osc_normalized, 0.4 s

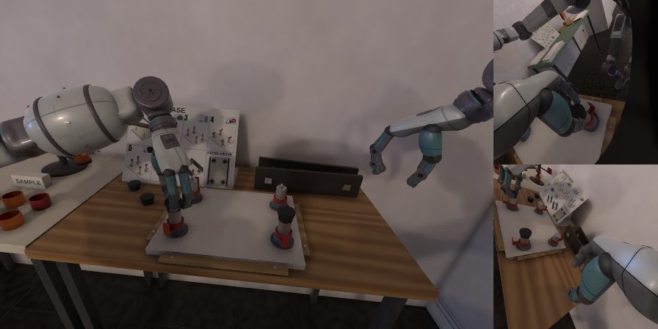R 845 -278 217, 0 1 -100, 53 85 1, 52, tips 21 22 153, 34 94 155, 9 94 155. L 644 211 117, 0 0 -100, 48 88 0, 34, tips 24 -31 153, 33 -87 155, 8 -84 154. Camera 282 -114 436, 85 32 -43, 38 -93 5

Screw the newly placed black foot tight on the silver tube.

[0.000, 0.000, 0.000, 0.000, 0.000, 0.000, 0.12, 0.000, 0.000, 0.000, 0.000, 0.000, 0.000, 0.000, 0.000, 0.000, -0.001, 0.003, 0.000, -0.007, 0.000, -0.173, 0.69, -0.006, 0.000, 0.000, 0.000, 0.000, 0.000, 0.000, 0.000, 0.000]
